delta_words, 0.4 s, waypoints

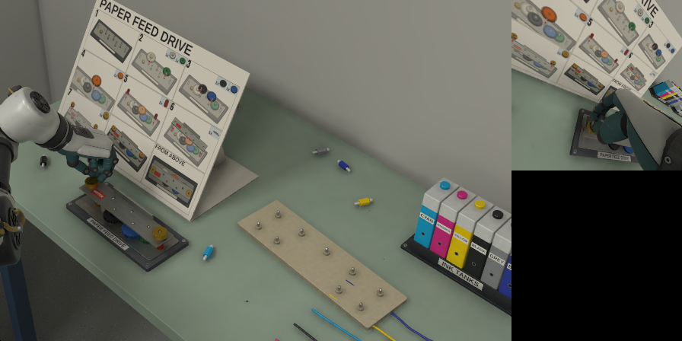R -262 984 1175, 3 100 3, 84 -4 54, 0, tips 22 49 116, 22 59 126, 7 60 125, -10 41 59, -21 41 53. Base. Camera 1042, 3 63 78, 100 -5 0

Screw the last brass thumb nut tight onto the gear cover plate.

R left 4 down 3 near 5 tipnear 1 open 42t490463508i502512501m499510500r500499507l500499506 B500500500
